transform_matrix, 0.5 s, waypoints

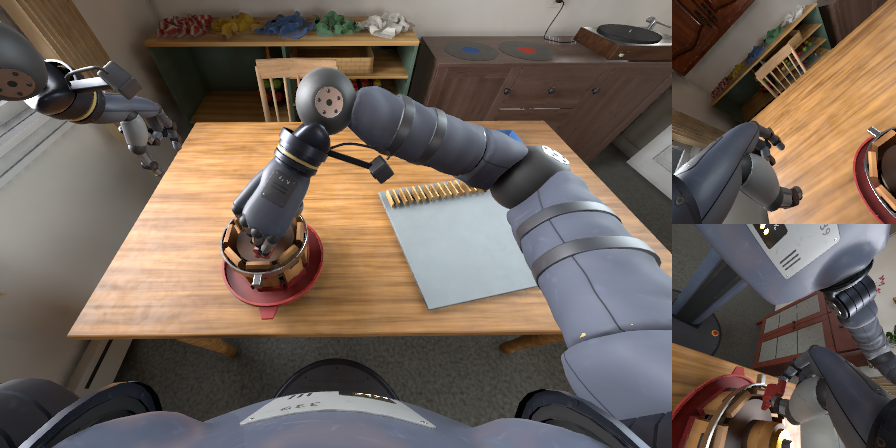R 335 111 238, 11 35 -93, -93 36 3, 9, tips 15 30 124, 17 62 126, 7 45 62, -10 43 56, -22 42 51. L 489 321 283, 0 0 -100, -100 3 0, 39, tips 15 -10 124, 15 -84 125, 7 -44 74, -9 -40 66, -21 -39 60. Base. Camera 124 1 569, 60 1 -80, 2 -100 0
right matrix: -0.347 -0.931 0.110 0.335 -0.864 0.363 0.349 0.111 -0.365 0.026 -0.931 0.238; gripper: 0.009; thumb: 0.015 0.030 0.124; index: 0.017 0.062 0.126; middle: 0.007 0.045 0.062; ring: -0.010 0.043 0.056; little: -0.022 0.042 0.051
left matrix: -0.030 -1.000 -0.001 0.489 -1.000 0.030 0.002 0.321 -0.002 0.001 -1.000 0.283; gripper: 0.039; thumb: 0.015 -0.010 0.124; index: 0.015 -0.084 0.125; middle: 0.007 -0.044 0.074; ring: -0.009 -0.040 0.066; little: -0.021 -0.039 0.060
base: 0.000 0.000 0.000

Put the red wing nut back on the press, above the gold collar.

right matrix: -0.256 -0.945 0.203 0.330 -0.895 0.311 0.320 0.105 -0.365 -0.100 -0.926 0.277; gripper: 0.000; thumb: 0.017 0.053 0.116; index: 0.019 0.040 0.117; little: -0.021 0.042 0.051
left matrix: -0.030 -1.000 -0.001 0.488 -1.000 0.030 0.002 0.321 -0.002 0.001 -1.000 0.283; thumb: 0.015 -0.009 0.124; middle: 0.007 -0.044 0.073; ring: -0.010 -0.041 0.066
